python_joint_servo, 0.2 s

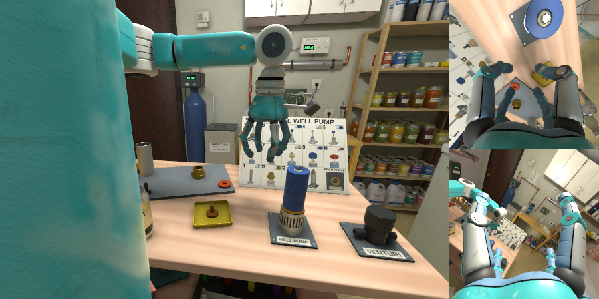R joints 75 13 -2 122 64 -84 125, 370 15 599, 31 95 -7, 91 -32 -25, 126, tips 0 -73 123, 72 0 123, 0 72 123, -72 0 123. L joints 47 78 -44 112 -94 91 -68, 411 388 163, -1 1 -100, -35 -94 -1, 51, tips 0 32 123, 32 0 123, 0 -32 123, -32 0 123. Torso joints 432. Base. Head 60 19. Camera 124 81 309, 48 82 -33, 86 -51 0
right.servo_j([1.314, 0.227, -0.030, 2.127, 1.119, -1.463, 2.178])
right.gripper.move(0.126)
right.move_thumb(0.000, -0.073, 0.123)
right.move_index(0.072, 0.000, 0.123)
right.move_middle(0.000, 0.072, 0.123)
right.move_ring(-0.072, 0.000, 0.123)
left.servo_j([0.823, 1.355, -0.764, 1.951, -1.646, 1.596, -1.181])
left.gripper.move(0.051)
left.move_thumb(0.000, 0.032, 0.123)
left.move_index(0.032, 0.000, 0.123)
left.move_middle(0.000, -0.032, 0.123)
left.move_ring(-0.032, 0.000, 0.123)
torso.move(0.432)
base.move(0.000, 0.000, 0.000)
head.move(1.041, 0.331)

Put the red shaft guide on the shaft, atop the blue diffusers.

left.servo_j([0.735, 1.444, -0.749, 1.911, -1.633, 1.514, -1.463])
